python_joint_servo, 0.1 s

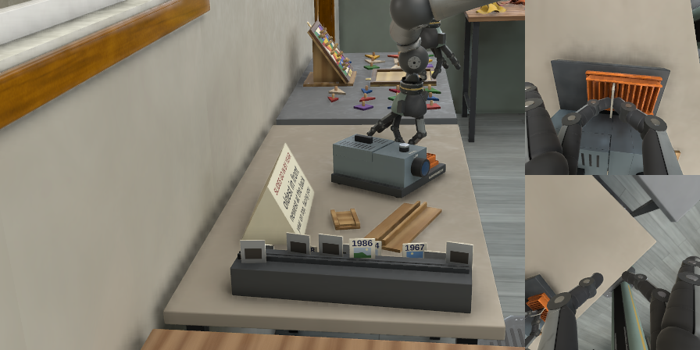R joints 105 84 -122 126 -75 -9 -94, 350 -412 192, 0 0 -100, -71 -70 0, 27, tips 0 -23 145, 23 99 132, 0 21 147, -23 103 129. L joints 76 4 -108 93 -69 -19 146, 418 -52 82, 6 -4 -100, -85 52 -8, 0, tips 0 8 143, 23 -103 129, 0 -8 144, -23 -103 128. Torso joints 843. Base. Camera 428 1895 702, 19 -92 -34, -98 -18 -6
right.servo_j([1.832, 1.473, -2.122, 2.202, -1.314, -0.154, -1.643])
right.gripper.move(0.027)
right.move_thumb(0.000, -0.023, 0.145)
right.move_index(0.023, 0.099, 0.132)
right.move_middle(0.000, 0.021, 0.147)
right.move_ring(-0.023, 0.103, 0.129)
left.servo_j([1.320, 0.074, -1.879, 1.621, -1.205, -0.332, 2.553])
left.gripper.move(0.000)
left.move_thumb(0.000, 0.008, 0.143)
left.move_index(0.023, -0.103, 0.129)
left.move_middle(0.000, -0.008, 0.144)
left.move_ring(-0.023, -0.103, 0.128)
torso.move(0.843)
base.move(0.000, 0.000, 0.000)

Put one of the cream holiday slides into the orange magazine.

right.move_index(0.023, 0.102, 0.130)
left.servo_j([1.320, 0.070, -1.880, 1.617, -1.210, -0.331, 2.554])
left.move_thumb(0.000, 0.001, 0.140)
left.move_index(0.023, -0.105, 0.127)
left.move_middle(0.000, 0.001, 0.140)
left.move_ring(-0.023, -0.104, 0.128)
